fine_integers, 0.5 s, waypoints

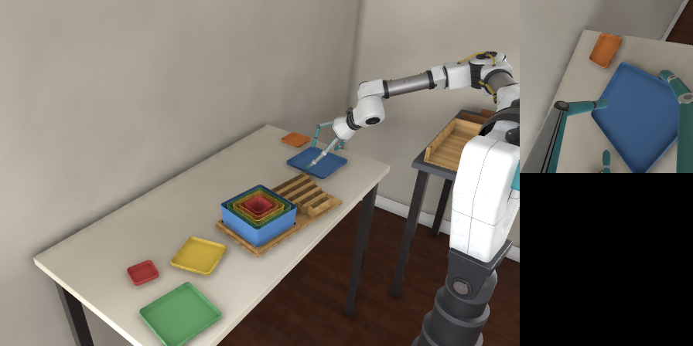R 711 -304 70, 72 4 -70, -69 -4 -72, 133, tips 0 -2 198, 93 54 195, -94 54 195. Base. Camera -164 867 844, 60 -60 -53, -71 -71 1
71067,-30384,7037,-17952,16905,-7200,13258,0,-167,19755,9338,5432,19481,-9384,5420,19467,0,0,0

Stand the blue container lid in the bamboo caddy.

71162,-30561,4765,-17945,16906,-7210,13261,0,-146,19747,9340,5445,19474,-9367,5359,19509,-3,-16,-1
